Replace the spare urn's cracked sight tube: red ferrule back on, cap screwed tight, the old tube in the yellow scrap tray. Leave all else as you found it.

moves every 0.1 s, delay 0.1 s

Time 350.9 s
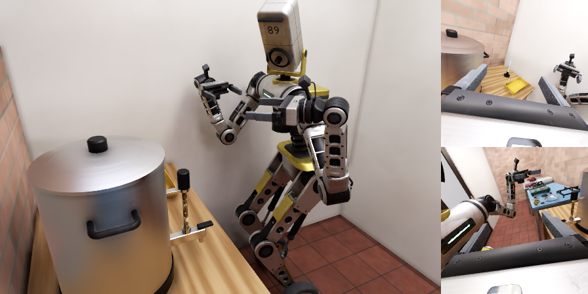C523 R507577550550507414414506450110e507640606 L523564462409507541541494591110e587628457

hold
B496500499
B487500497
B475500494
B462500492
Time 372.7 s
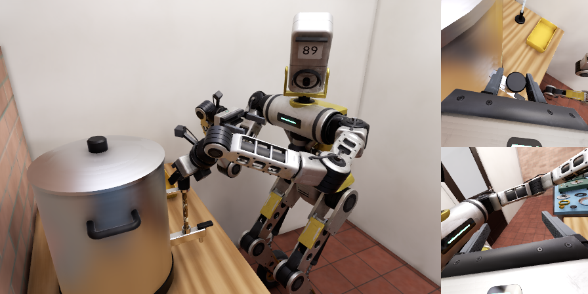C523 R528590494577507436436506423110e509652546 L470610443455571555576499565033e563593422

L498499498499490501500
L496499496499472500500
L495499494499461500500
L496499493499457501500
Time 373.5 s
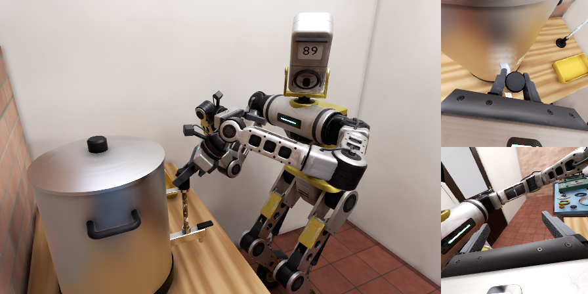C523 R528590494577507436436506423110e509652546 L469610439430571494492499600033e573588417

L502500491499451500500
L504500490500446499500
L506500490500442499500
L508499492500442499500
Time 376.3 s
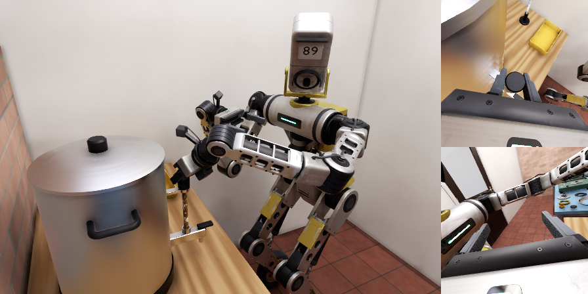C523 R528590494577507436436506423110e509652546 L469609442439571536551500586033e571592418

L497500492500458500500
L498500492500459500500e501488500
L499500492500457500500e489489506
L500500491500455500500
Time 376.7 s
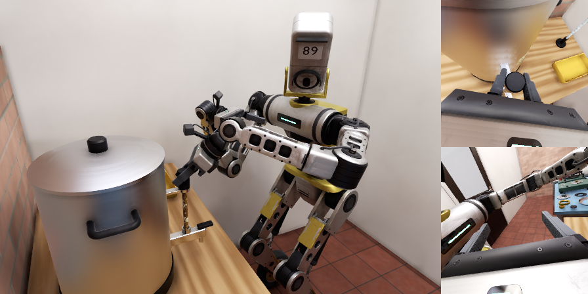C523 R528590494577507436436506423110e509652546 L469609439430571489484500599033e573587417

L502500491500452500500
L504500491500448499500
L506500491500443499500
L507500492500442500500
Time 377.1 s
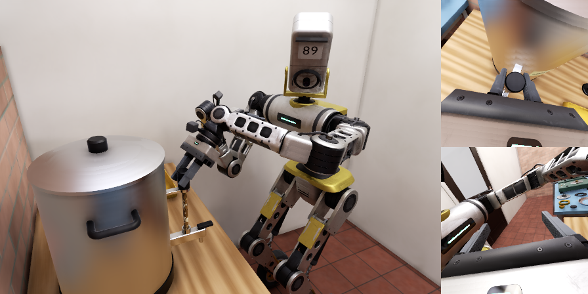C523 R528590494577507436436506423110e509652546 L470609436453571448426500567033e558581428

L509500494500444500500e455490551
L508500496500454500500e465487548
L506500498500466500513e478488539
L502500498500489500500e492491515
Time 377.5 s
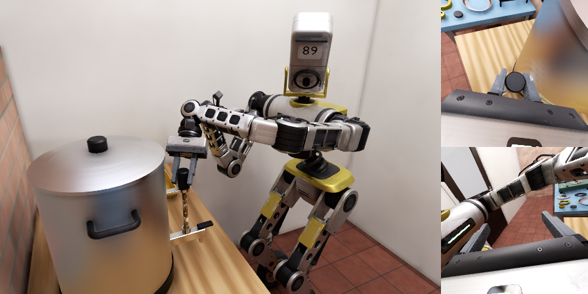C523 R528590494577507436436506423110e509652546 L473609434497571429400500504046e543577447

L498500499500512500500
L495500500500533500500
L492500503500547500500
L492501505501555499500
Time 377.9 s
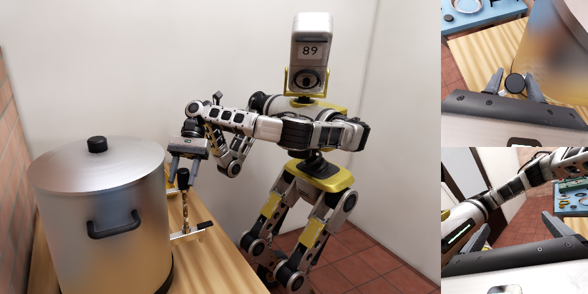C523 R528590494577507436436506423110e509652546 L471609434468570437411500545046e552575435

L492501507501558499500
L494500509500555500500
L496500509500550501500e538509474
L497500509501546500500
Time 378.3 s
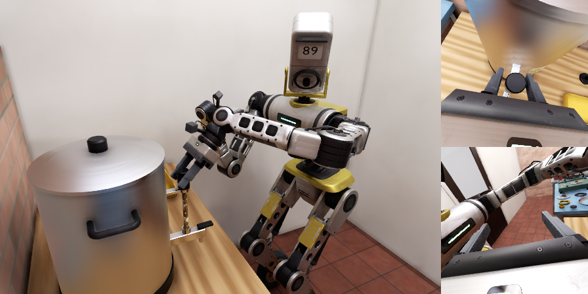C523 R528590494577507436436506423110e509652546 L469609438433571478470500595046e571579419

L499499508501543500500
L500500507500542500500
L501500506500541500500
L501500507500541500500
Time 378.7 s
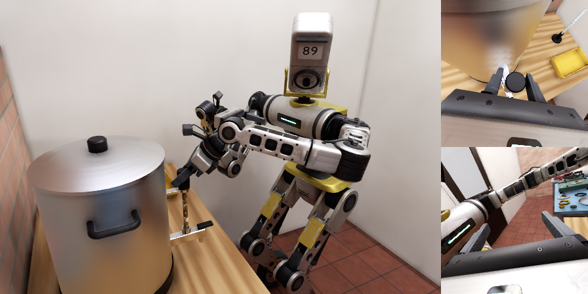C523 R528590494577507436436506423110e509652546 L469609441435571527537499593046e575586416

Re500500500 L503500508499542501500e475525511
L504500507500539501500e470523516
L505502505500532500500
L503500504500521500500
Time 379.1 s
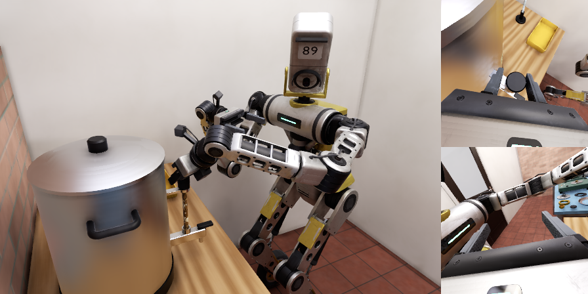C523 R528590494577507436436506423110e509652546 L470609443454571554576499565046e564593422

L501500502499510501500
hold
L500500499
L500500499500499500476
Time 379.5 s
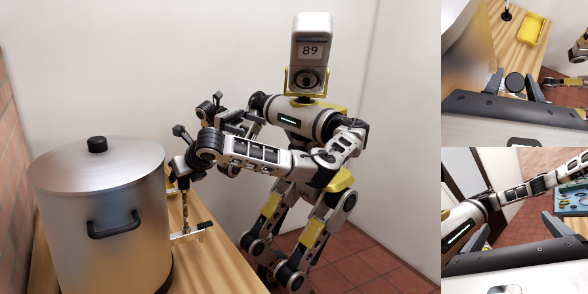C523 R528590494577507436436506423110e509652546 L471609444459571557581500558044e561592424

L499500498500492499500
L497500497500482499500
L496500496500471500500
L496500494500462500500
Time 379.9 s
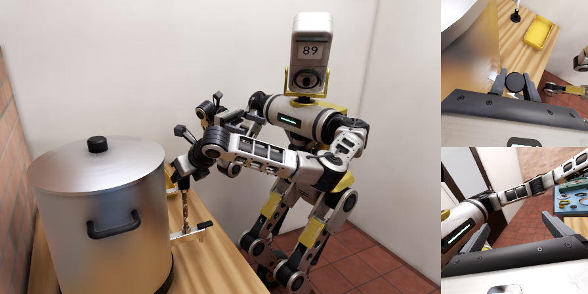C523 R528590494577507436436506423110e509652546 L469609442443571542559500581033e568593420

L496500493500458500500
L497500492500458500500
L498501492500459500500e503488499
L500501492500458500500e491489505
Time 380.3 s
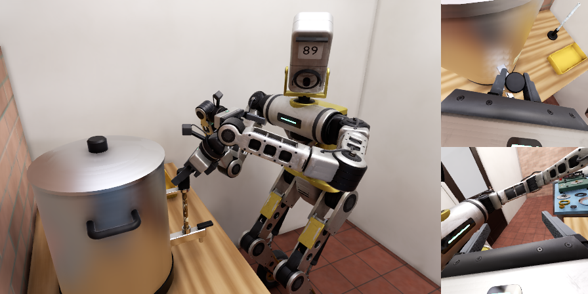C523 R528590494577507436436506423110e509652546 L468609439429571501502500600033e574589416

L501501491500455500500
L502501491500453500500
L504501491501448500500
L506501491501443500500
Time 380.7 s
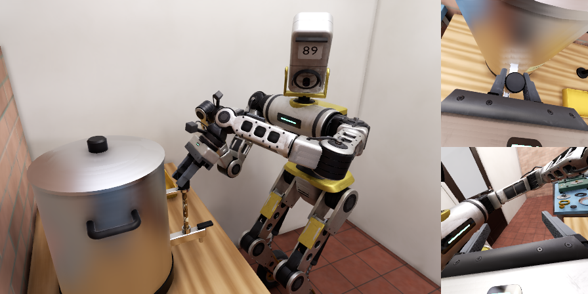C523 R528590494577507436436506423110e509652546 L470609436446571454435500576033e563583423

L508501492500442500500
L509501494500444500500e455489551
L508501496500453500500e464487549
L506501498500465500513e476487541
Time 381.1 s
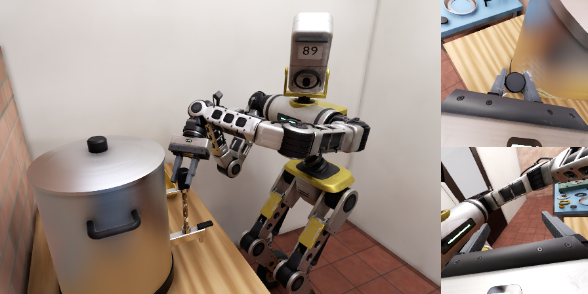C523 R528589495577507436436506423110e509652546 L473609434492571430401500512036e545578443

L502500499500487500500e492491517
L498500500500510500500
L495500501500531500500
L492500502501546500500
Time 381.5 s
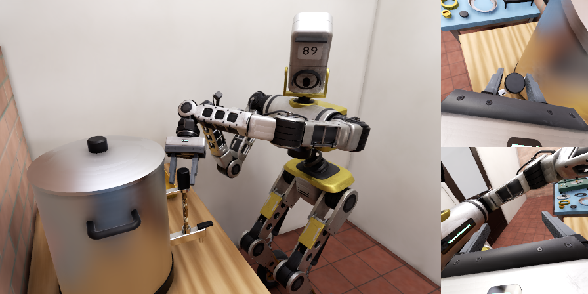C523 R528590494577507436436506423110e509652546 L472609434477570433406500533046e547575441

L492500505501555500500
L492500507501558500500
L494500509500556500500
L495500509500551500500e538511473
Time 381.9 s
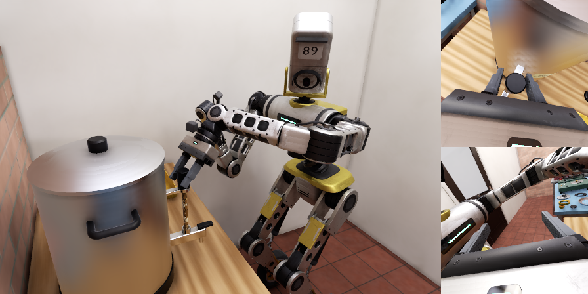C523 R528590494577507436436506423110e509652546 L469609437438571466452500588046e566578422

L497500508500547500500e531509481
L498499508501543501500
L500500507501541501500
L501500507500541500500
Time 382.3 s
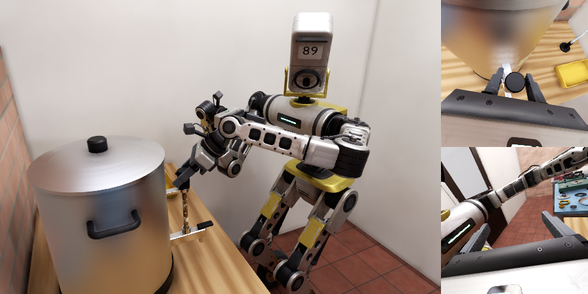C523 R528590494577507436436506423110e509652546 L469609440431571516522499598046e576584416

L502500506499541500500
Re500500500 L503500507499542500500e475525511
L504500507500539500500e468523516
L504502506500533500500
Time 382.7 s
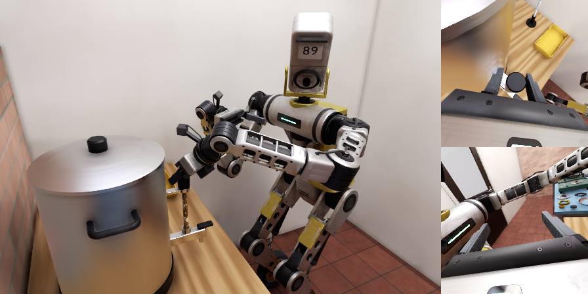C523 R528590494577507436436506423110e509652546 L470609443451571551571499570046e567593420

L502500503500517501476
L499500500500494501500
L497500496499475500500
L496501494499463500500
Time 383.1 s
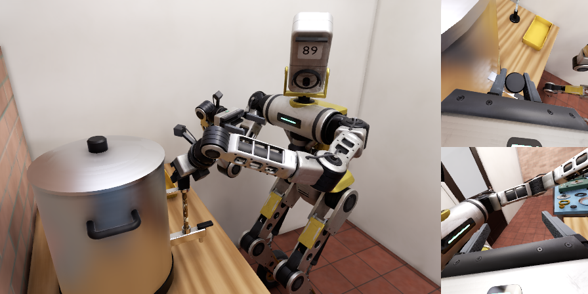C523 R528590494577507436436506423110e509652546 L470609443447571547566500575033e567593420

L496500492500458500500
L497500492500458500500
L499501492500458500500
L500501492500458500500e493489504
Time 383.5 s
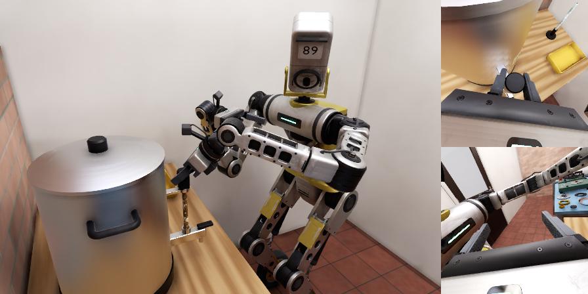C523 R528590494577507436436506423110e509652546 L468609440430571508511500599033e574588416

L501501491500455499500
L503501491500451499500
L504501491500447499500
L506501491500443499500
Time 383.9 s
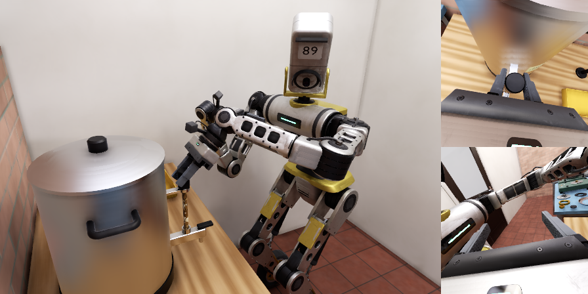C523 R528590494577507436436506423110e509652546 L469609436442571460443500582033e563583423

L508501492500442500500
L509501494500444500500e455487551
L509501497500453500500e465483549
L507501498500465500513e476484541
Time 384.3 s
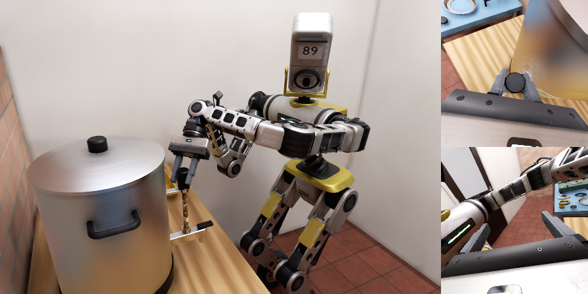C523 R528590494577507436436506423110e509652546 L473609434492571430401500512033e545577443

L503501499500487500500e492489517
L498500500500510500500
L494499500500531500500
L492500503500546500500
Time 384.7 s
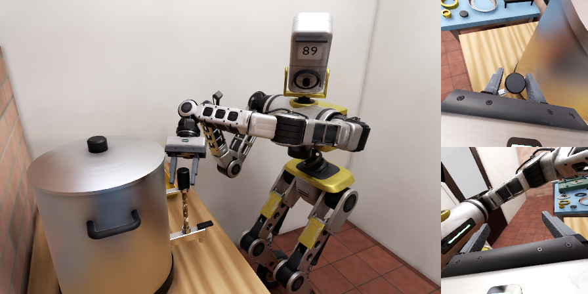C523 R528590494577507436436506423110e509652546 L472609434476571433406500533046e547574442

L492500505501555500500
L492500507501558500500
L493500508500556500500
L495500509500551500500e537512473
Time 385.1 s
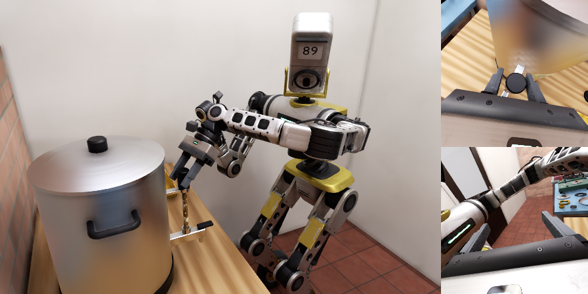C523 R528590494577507436436506423110e509652546 L469609437436571472460501592046e567577422

L497500509500547500500e530511481
L499499508500544501500
L500500507500541501500
L500500507500540500500
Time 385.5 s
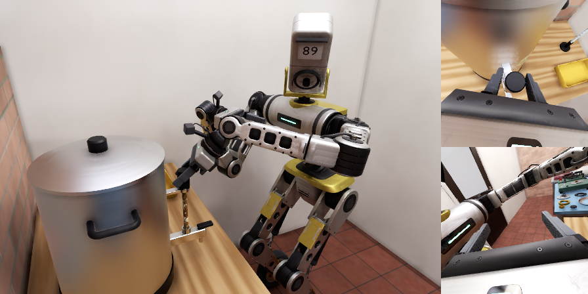C523 R528590494577507436436506423110e509652546 L469609440431571515522500598046e576583416

L501500507500541500500e485524504
Re500501499 L503499507500542500500e475529511
L504501507500539500500e469523516
L504501506500533500500
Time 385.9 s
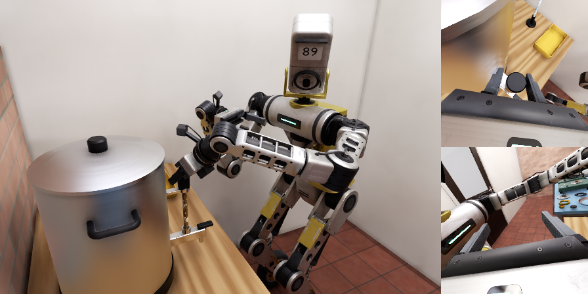C523 R528589494577507436436506423110e509652546 L470609443448571548567499574046e567593420

L502501503499517501476
L499500499499494501500
L497500495499475500500
L496500493500463500500
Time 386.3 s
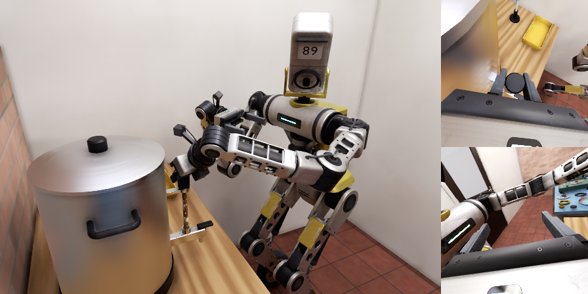C523 R528590494577507436436506423110e509652546 L469609443444571543561500579033e567593420

L497500492500458500500
L498500491499456500500
L499501491500457500500e505487498
L500501491500456500500e493490504
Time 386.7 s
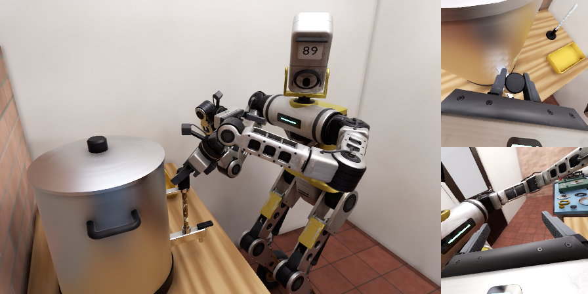C523 R528590494577507436436506423110e509652546 L468609440430571507510500599033e574589416

L502501491500453499500
L503501491500450499500
L505501491500446499500
L507501491500443500500
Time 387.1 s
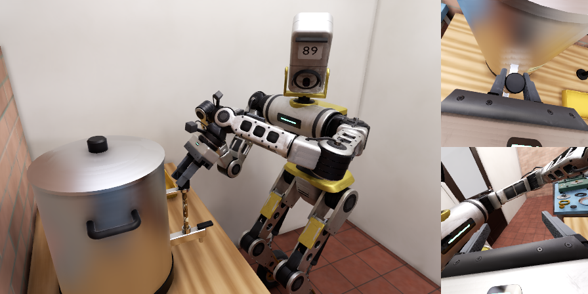C523 R528590494577507436436506423110e509652546 L470609436447571453433500574033e562583424

L509500493500442500500
L509500495500445499500e457487551
L508500497500454500500e467483548
L507498499499466500500e477484541
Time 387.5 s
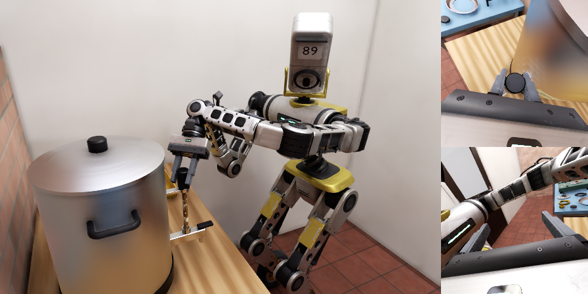C523 R528589494577507436436506423110e509652546 L473609434493571430400500510033e545578444

L504497500499481500500e488489526
L502496500500493500500e496492511
L500497500
hold
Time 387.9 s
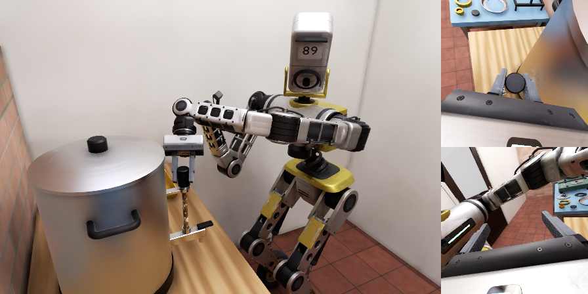C523 R528590494577507436436506423110e509652546 L474607434501571429400500498033e542574451

hold
hold
L499485500500507500500
L498472500500515500500
L503471497500520501500
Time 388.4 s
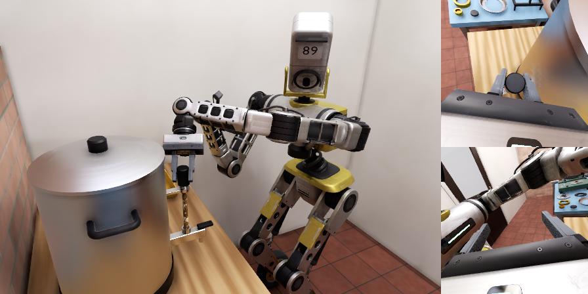C523 R528590494577507436436506423110e509652546 L473601434494571430400500509033e544570448

L509481494500523500500
L517493489500525500500
L523503486500527500500
L526510485501528500500
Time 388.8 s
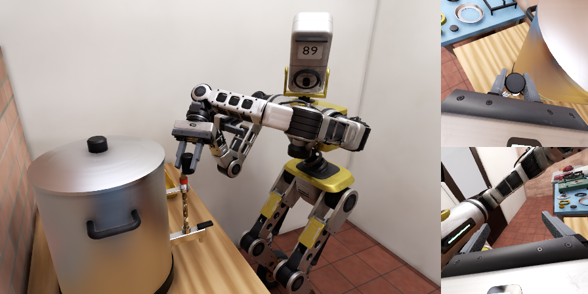C523 R528590494577507436436506423110e509652546 L480597430468570436410500544033e560568430

L525515486501526499500
L520523486500522499500
L515531487500518500500
L509540487500514500500
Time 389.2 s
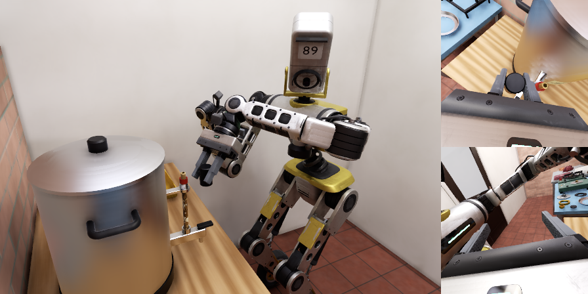C523 R528590494577507436436506423110e509652546 L489607424449571451430500572033e579575416

L504547486500510500500
L502552486500508500500e517523491
L501553486500507500500
L501553486500507500500
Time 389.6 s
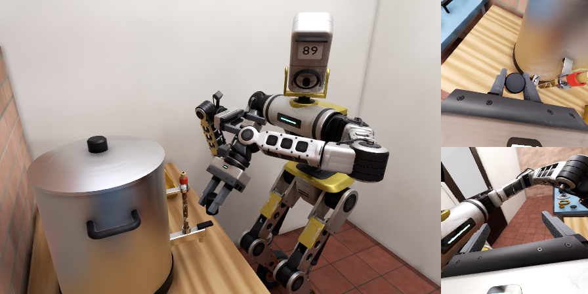C523 R528590494577507436436506423110e509652546 L490628418443571458441500581033e587586412

L501554485500507500500
L501555486500507500500
L501554486500507500500e506521499
L501551489500506500500e504518500
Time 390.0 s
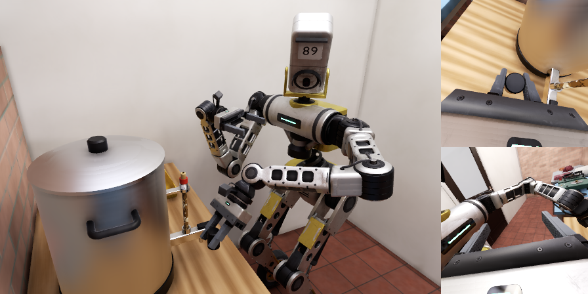C523 R528590494577507436436506423110e509652546 L490651412439571464450500586033e591596411

L501546491500505500500e502518501
L501540496e499518502
L500533499e496516503
L500520500
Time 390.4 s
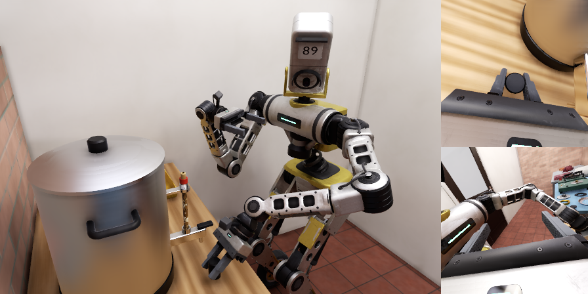C523 R528590494577507436436506423110e509652546 L490669409437571467454500589033e590604412

L500509500
hold
L500501500
hold
hold
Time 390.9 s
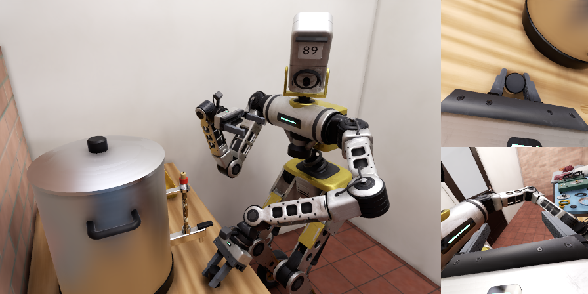C523 R528590494577507436436506423110e509652546 L490671409437571467453500588033e590605412

L500501500500500500523
hold
hold
hold
L503488502
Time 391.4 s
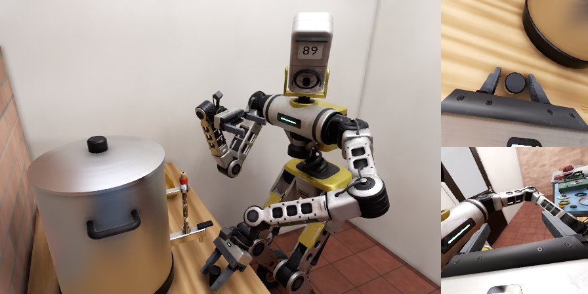C523 R528590494577507436436506423110e509652546 L490672409437571467453500589056e590605412

L508468504
L510452507
L509448511e514474495
L506449514e508474497
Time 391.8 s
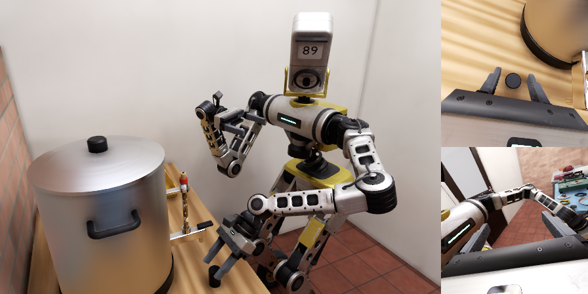C523 R528590494577507436436506423110e509652546 L494654412437570467453500589056e595597410

L504449516e503477500
L502448518e501479500
L501449519e499477501
L500451519
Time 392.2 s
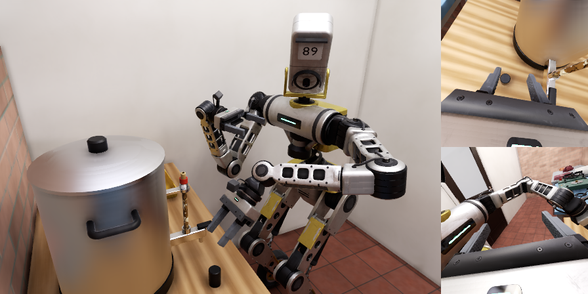C523 R528589494577506436436506423110e509652546 L495635419437571467453500588056e596588410

L499454518500501500500
L497457518500504500500
L494462517500506500500
L489468517500509500497
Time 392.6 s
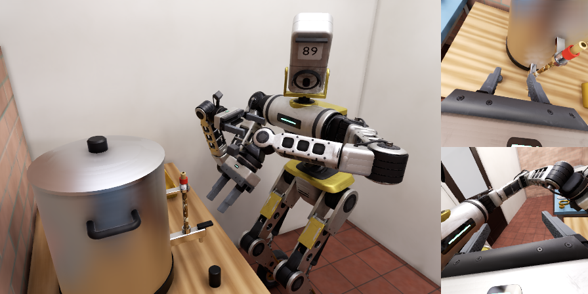C523 R528590494577507436436506423110e509652546 L494614428436570470458500591056e594580411

L485473517500512500500
L481477517500515500497
L479482516500517500500e489492504
L479486515500517500500
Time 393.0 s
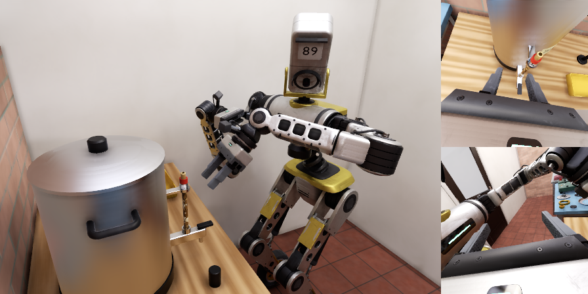C523 R528590494577507436436506423110e509652546 L488604434432571482475500597050e589576413

L482489513500516500500
L486492510500512500500
L491494506500507501500
L496497503500504501497
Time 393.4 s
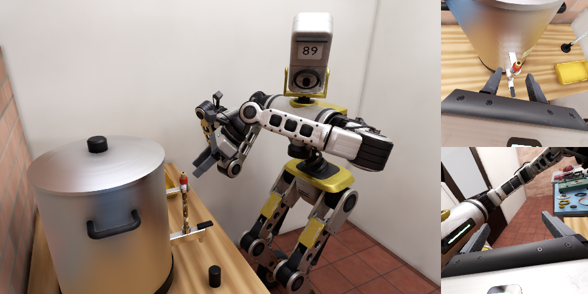C523 R528590494577507436436506423110e509652546 L481600439430571496495500600050e585576414

L499499501500502500497
hold
hold
hold
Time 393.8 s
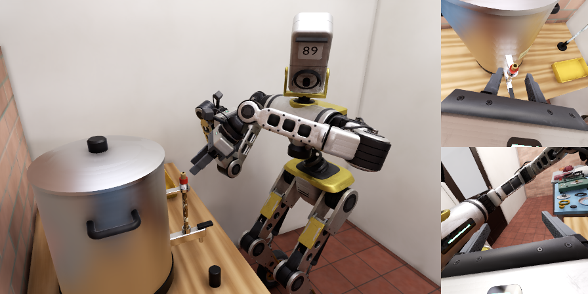C523 R528590494577507436436506423110e509652546 L480599440429571498497500600047e585576414

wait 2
L491510499500499500494
L482518499500499500488
L480521499
L484516500
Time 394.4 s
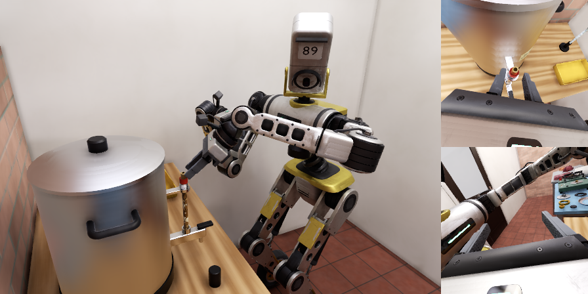C523 R528590494577507436436506423110e509652546 L474606439430571497496500600035e580578415

L490510499
L494506500
hold
L499501500
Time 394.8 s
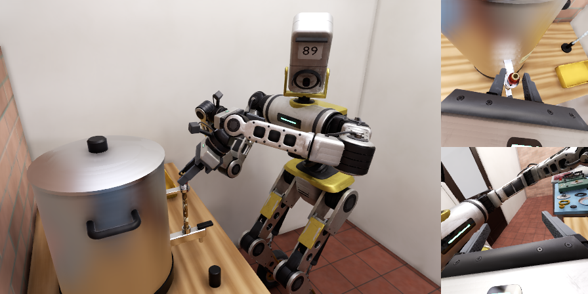C523 R528590494577507436436506423110e509652546 L471609439429571497497500600035e577580416

hold
L500499500500500500483
hold
hold
